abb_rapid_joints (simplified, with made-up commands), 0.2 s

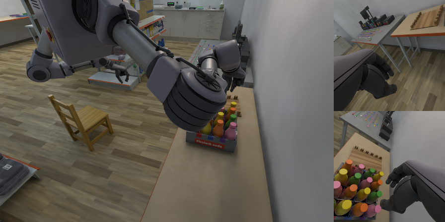R joints -19 71 128 41 -55 33, 434 -412 1117, 2 -6 -100, 98 18 1, 39, tips 15 19 124, 23 74 125, 5 74 126, -11 40 66, -27 38 59. L joints -42 12 135 10 -52 8, 267 276 965, 5 -11 -99, -100 3 -5, 20, tips 15 -29 124, 22 -64 125, 5 -65 125, -11 -41 66, -27 -38 60. Torso joints 618. Base. Camera -167 -704 1496, 50 60 -62, 75 -66 -2
T_ROB_R: MoveAbsJ [-19.4,70.9,128.4,41.2,-54.7,32.6], v10, fine, tool0;
T_ROB_R: g_MoveTo 39.4;
T_ROB_R: Set_thumb [14.6,19.4,124.3];
T_ROB_R: Set_index [22.9,73.9,125.5];
T_ROB_R: Set_middle [5.0,73.8,125.5];
T_ROB_R: Set_ring [-11.3,40.2,66.2];
T_ROB_R: Set_little [-27.1,37.8,59.1];
T_ROB_L: MoveAbsJ [-41.8,12.0,135.0,9.8,-52.2,8.2], v10, fine, tool0;
T_ROB_L: g_MoveTo 20.3;
T_ROB_L: Set_thumb [14.6,-29.1,124.3];
T_ROB_L: Set_index [22.0,-64.3,125.3];
T_ROB_L: Set_middle [5.0,-64.5,125.4];
T_ROB_L: Set_ring [-11.4,-40.5,65.6];
T_ROB_L: Set_little [-27.1,-37.8,59.6];
Set_torso [617.7];
Set_base [0.0,0.0,0.0];

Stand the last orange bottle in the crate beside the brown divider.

T_ROB_R: MoveAbsJ [-20.0,71.7,128.3,41.2,-53.8,33.2], v20, fine, tool0;
T_ROB_R: g_MoveTo 39.5;
T_ROB_R: Set_thumb [15.3,18.7,124.0];
T_ROB_R: Set_index [23.2,73.2,125.4];
T_ROB_R: Set_little [-27.2,38.1,58.6];
T_ROB_L: MoveAbsJ [-41.9,12.1,135.0,9.8,-52.1,8.3], v10, fine, tool0;
T_ROB_L: g_MoveTo 20.8;
T_ROB_L: Set_thumb [14.7,-29.1,124.3];
T_ROB_L: Set_index [21.9,-65.0,125.1];
T_ROB_L: Set_middle [5.0,-65.0,125.4];
T_ROB_L: Set_ring [-11.4,-40.5,65.7];
T_ROB_L: Set_little [-27.3,-37.7,59.7];
Set_base [0.1,0.0,0.0];
